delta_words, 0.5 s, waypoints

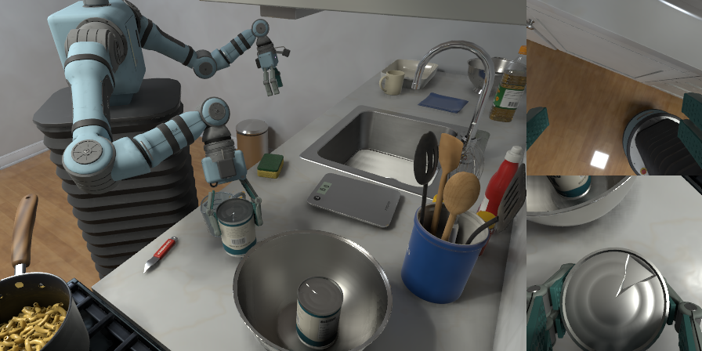R -65 485 557, 20 86 -47, -95 6 -30, 74. L 44 469 1302, 27 95 -17, -24 -11 -97, 120. Camera 596, -1 55 83, 100 2 0

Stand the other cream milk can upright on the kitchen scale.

R right 148 up 23 away 87 tipnear 1 ccw 33 tipright 2 close 4 L right 0 tipaway 0
